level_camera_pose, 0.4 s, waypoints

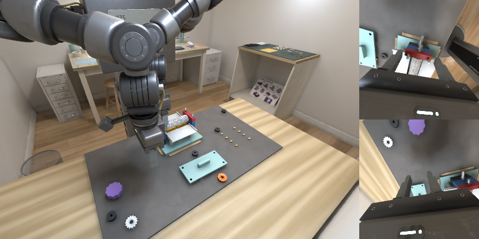R -80 359 310, 0 100 0, -50 0 87, 40. L -75 379 497, 0 100 0, -56 0 83, 82. Base. Camera 497, 1 59 80, 100 -1 0
R480590327500600500450500587040 L481595374500600500444500583082 B500500500

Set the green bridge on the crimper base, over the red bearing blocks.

R502595335499600500450500587040 L492588382500600500411500546049
